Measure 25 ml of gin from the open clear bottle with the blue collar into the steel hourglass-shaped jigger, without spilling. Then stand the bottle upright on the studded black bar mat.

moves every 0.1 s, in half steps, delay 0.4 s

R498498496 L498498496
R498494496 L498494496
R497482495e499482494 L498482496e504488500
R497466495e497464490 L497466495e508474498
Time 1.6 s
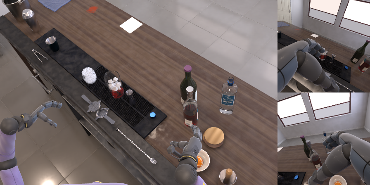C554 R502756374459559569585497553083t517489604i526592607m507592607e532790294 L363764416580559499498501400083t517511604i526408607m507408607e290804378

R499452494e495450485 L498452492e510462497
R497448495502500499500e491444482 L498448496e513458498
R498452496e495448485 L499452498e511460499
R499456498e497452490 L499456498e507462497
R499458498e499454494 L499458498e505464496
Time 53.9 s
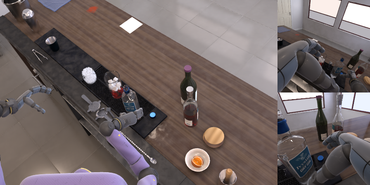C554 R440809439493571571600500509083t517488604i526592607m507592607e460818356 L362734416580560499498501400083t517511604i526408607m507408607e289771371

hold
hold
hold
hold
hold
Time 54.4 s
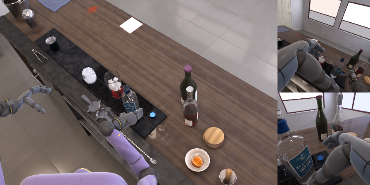C554 R440809439493571571600500509083t517488604i526592607m507592607e460818356 L362734416580560499498501400083t517511604i526408607m507408607e289771371

hold
hold
hold
hold
hold
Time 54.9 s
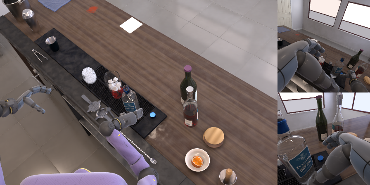C554 R440809439493571571600500509083t517488604i526592607m507592607e460818356 L362734416580560499498501400083t517511604i526408607m507408607e289771371

hold
hold
hold
hold
hold
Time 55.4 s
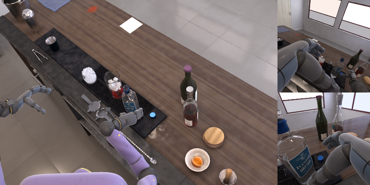C554 R440809439493571571600500509083t517488604i526592607m507592607e460818356 L362734416580560499498501400083t517511604i526408607m507408607e289771371

hold
hold
hold
hold
hold
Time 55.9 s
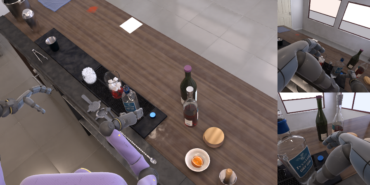C554 R440809439493571571600500509083t517488604i526592607m507592607e460818356 L362734416580560499498501400083t517511604i526408607m507408607e289771371

hold
hold
hold
hold
hold
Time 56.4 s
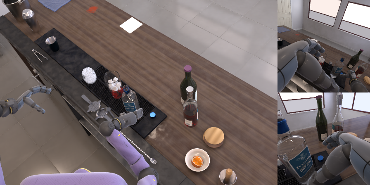C554 R440809439493571571600500509083t517488604i526592607m507592607e460818356 L362734416580560499498501400083t517511604i526408607m507408607e289771371

hold
hold
hold
hold
hold
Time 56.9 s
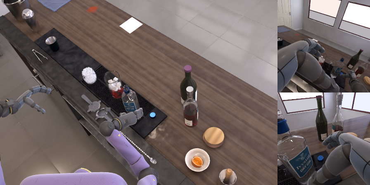C554 R440809439493571571600500509083t517488604i526592607m507592607e460818356 L362734416580560499498501400083t517511604i526408607m507408607e289771371

hold
hold
hold
hold
hold
